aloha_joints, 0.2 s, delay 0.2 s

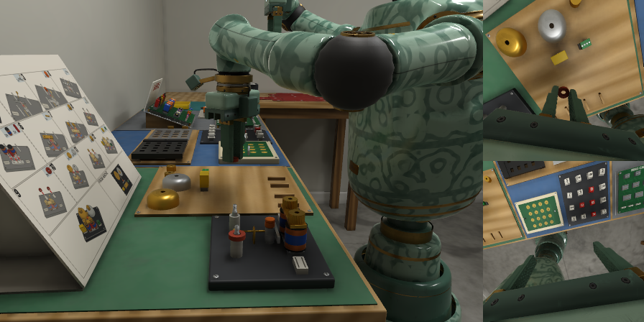R joints 131 58 -79 122 -110 145 -164, 332 -245 302, 0 0 -100, 0 -100 0, 110. L joints 90 42 -77 111 -136 121 -13, 461 172 79, 0 -1 -100, -64 -77 0, 21. Torso joints 292. Base. Camera 488 893 266, -6 -96 -27, -100 6 1
[1.563, 0.727, -1.350, 1.936, -2.376, 2.113, -0.229, 0.19, 2.293, 1.007, -1.372, 2.135, -1.920, 2.524, -2.858, 1.00, 0.292, 0.000, 0.000, 0.000]

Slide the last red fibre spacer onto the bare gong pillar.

[1.572, 0.966, -1.359, 1.949, -2.321, 2.062, -0.418, 0.14, 2.294, 1.006, -1.373, 2.135, -1.920, 2.525, -2.858, 1.00, 0.292, 0.000, 0.000, 0.000]
